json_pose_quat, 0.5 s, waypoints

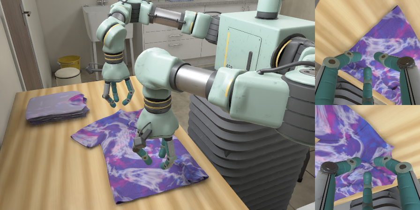R 486 -145 92, 0 0 -100, -85 -53 0, 29, tips 0 -22 147, 19 11 147, -19 11 146. L 464 189 90, -1 0 -100, 96 -26 -1, 29, tips 0 23 146, 19 -11 146, -20 -11 146. Base. Camera 637 631 509, -32 -81 -49, -93 36 0
{"right": {"position": [0.486, -0.145, 0.092], "rotation": [0.002, 0.874, -0.486, -0.001], "gripper": 0.029, "thumb": [0.000, -0.022, 0.147], "index": [0.019, 0.011, 0.147], "middle": [-0.019, 0.011, 0.146]}, "left": {"position": [0.464, 0.189, 0.090], "rotation": [0.002, -0.795, -0.606, 0.005], "gripper": 0.029, "thumb": [0.000, 0.023, 0.146], "index": [0.019, -0.011, 0.146], "middle": [-0.020, -0.011, 0.146]}, "base": [0.000, 0.000, 0.000]}

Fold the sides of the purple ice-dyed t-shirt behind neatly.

{"right": {"position": [0.642, -0.087, 0.063], "rotation": [0.002, 0.866, -0.499, 0.000], "thumb": [0.000, -0.023, 0.147], "index": [0.020, 0.011, 0.147]}, "left": {"position": [0.585, 0.190, 0.063], "rotation": [0.001, -0.707, -0.707, 0.001], "thumb": [0.000, 0.022, 0.146]}}
